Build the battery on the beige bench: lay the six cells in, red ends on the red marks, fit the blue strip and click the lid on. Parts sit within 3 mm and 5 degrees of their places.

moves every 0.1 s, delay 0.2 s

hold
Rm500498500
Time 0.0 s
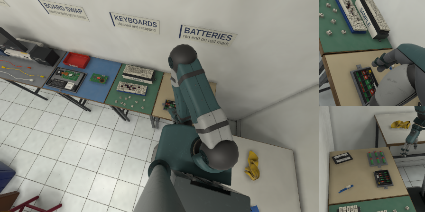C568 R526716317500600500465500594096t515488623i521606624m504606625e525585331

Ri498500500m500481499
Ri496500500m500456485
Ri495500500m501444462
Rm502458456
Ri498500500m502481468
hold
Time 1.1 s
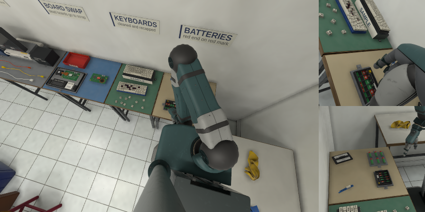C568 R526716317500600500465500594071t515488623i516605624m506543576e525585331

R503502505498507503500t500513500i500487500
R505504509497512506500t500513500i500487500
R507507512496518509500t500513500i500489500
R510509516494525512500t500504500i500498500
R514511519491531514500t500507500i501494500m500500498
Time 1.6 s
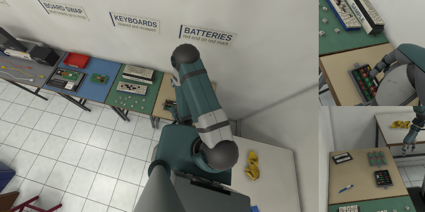C568 R527717319493600497478501598037t515511624i515582625m506544574e527585332

R518513522490536515500t500502500i500496500m500499500
R522514522490539516500t500503500m500500501
R526515522489541516500i500497500m500500501
R529515521489542516500t500507499i500492499m500500498
R533514519489543515500t500503500i500497500m500500499
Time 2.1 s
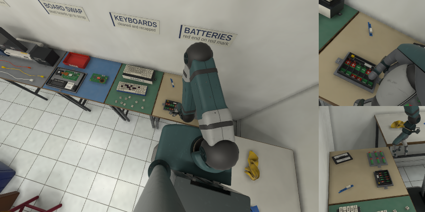C568 R533723329466594494530517594027t515517624i515576625m506543574e540587335

R536514517489544514500t499500500i500502500m500500501
R538515514489545514500t500497500m500500501
R540515511489545513500t500498500
R542514508488545511500
R543513505487545510500
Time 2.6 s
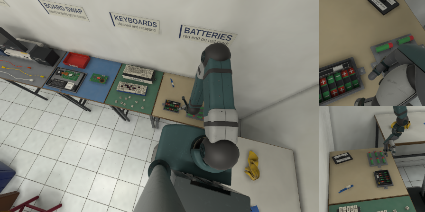C568 R549731340442580516579550534025t515519624i515575625m506543574e557589337

R544512501487546509500
R545512497487547508500
R545511493487547507500
R543509490486546506500
R541507486485545505500
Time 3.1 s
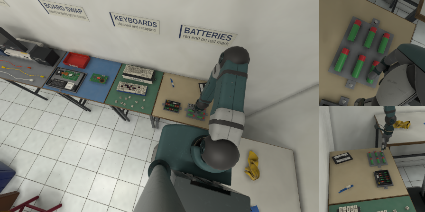C568 R572738342454578543564562455026t515519624i515575625m506543574e574591335

R537506484484544504500
R532504483482540503500
R526501485480534504500
R520500489479526505500
R514500492479519505500
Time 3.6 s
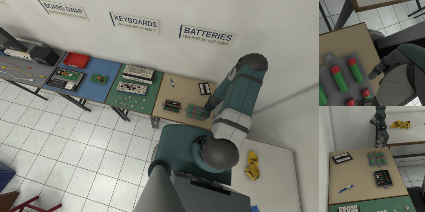C568 R593741334484589543504544410026t515519624i515575625m506543574e591593329

R508500496481512506500
R505500499484506506500
R502500501488503506500
R501500501492501504500
R500500500496500502500
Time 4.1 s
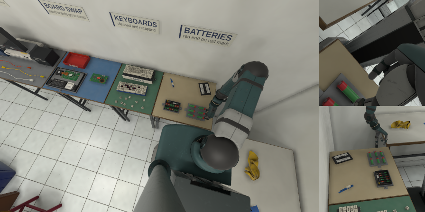C568 R599741330484597515477511403026t515519624i515575625m506543574e597601327

hold
hold
hold
R500503500
R500510500e500510500
R500518500e500519500
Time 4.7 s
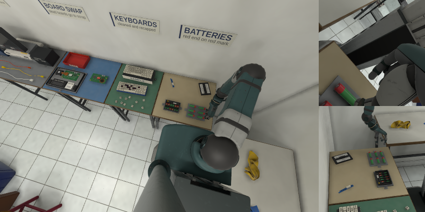C568 R599741330481598510476505403026t515519624i515575625m506543574e597604327

R500522500e500522500
R500519501e500520500
R500513500e500514500
hold
hold
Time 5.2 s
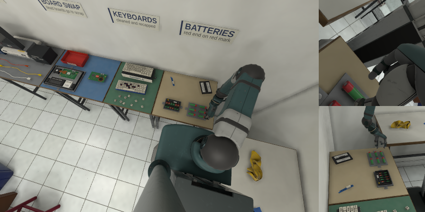C568 R599742330481598510476505403026t515519624i515575625m506543574e597605327

R500500500
hold
hold
R496503500t500505500i500496500
R493506500499500499500
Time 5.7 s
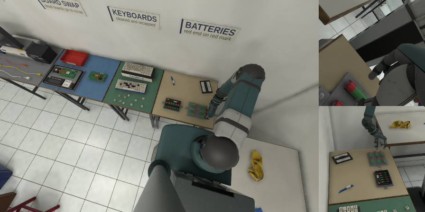C568 R599742330481598510476505403026t515519624i515575625m506543574e597605327

R490510500499500498500t500505500i500496500
R490514500499500498500t500504500i500496500
R494516499t500504500i500496500
R498515499i500496500
R500511500t500504500i500495500
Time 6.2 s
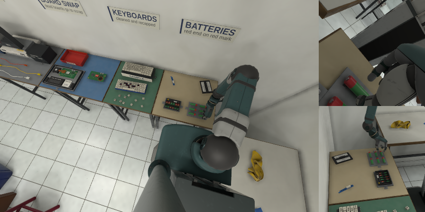C568 R596746330483598509477505403018t515524624i515571625m506543574e594608329

R500508500t500504500
Rt500504500i500495500
Rt500504500i500495500
Rt500504500i500495500
Rt500504500i500495500
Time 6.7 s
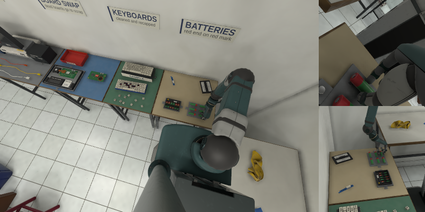C568 R595751330483598508477504403008t515530624i516564625m506543574e594614329

Rt499500500i500498500
Rt500505498i501494498m500500499
Rt501510497i502490496m500500497
R500497500t501513496i502488496
R500492500m500500497
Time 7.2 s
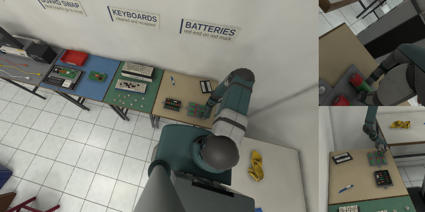C568 R595751330483598508477504403005t515532624i516560625m506543573e594614329

R500486500t501513496m500500497
R499482500m500500497
R494480502502496500500m500500497
R485482506504491501500
R469488511507482502500i502488496m500500497
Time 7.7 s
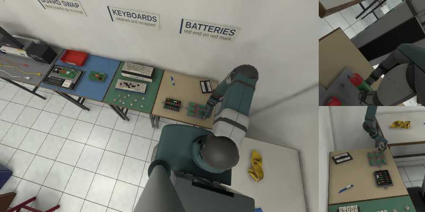C568 R595745330484598509477505403004t515533624i516559625m506543569e594608329

R454495517510473504500
R444499521512466505500
R440501523513463506500m500500497
R439501523513462507500
R440500524513461507500
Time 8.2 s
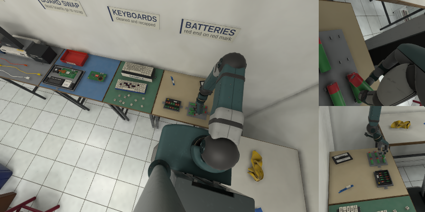C568 R573741338472595515519521404004t515533624i516559625m506544566e577599335

R440500526512461508500t502513496m500501499
R440501526512461508500
R442503526511462508500
R445505525510464507500
R458508520508472506500
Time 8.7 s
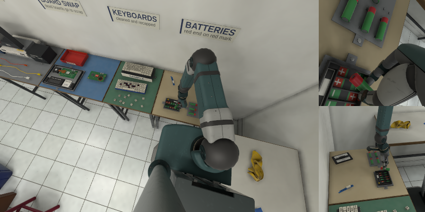C568 R539741350451587507571545445004t516533624i516559625m507544563e547596338

R472510515506480504500
R486508509503489502500
R496506504501496501500
R501503501
hold
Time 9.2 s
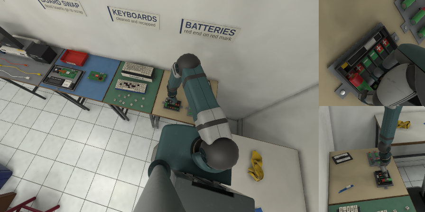C568 R521745357444583495582554480004t516533624i516559625m507545563e533601336

hold
R500500500
hold
R500502500
R500503500499500500500
R500504500498501499500
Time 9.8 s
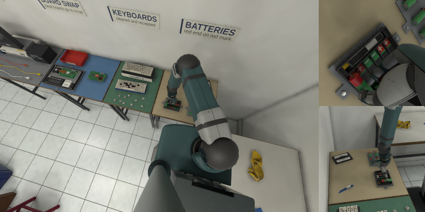C568 R521746358444583495582554480004t516533624i516559625m507545563e533602336

R500505500497501499500
R500505500497501499500
R500503499
R500503499
R500503499
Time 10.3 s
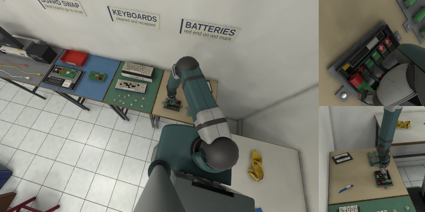C568 R521748357445583492582552477004t516533624i516559625m507545563e533605336

R500502499
hold
hold
Rt501507498i500495498
R500499500t500501500i500500501
R500498500t500498500i500502500
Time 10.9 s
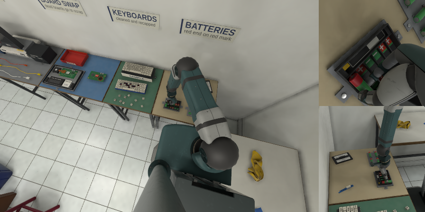C568 R521749357445583492582552477004t516533624i516559625m507545563e533606337

R500497499t500496500i500504500
R500494499t500490500i500512500m500500502
R501490500t500488500i500516500m500497504
R502487500500501500500i499512500m500499507
R506486499499503499500i499505500m500500506
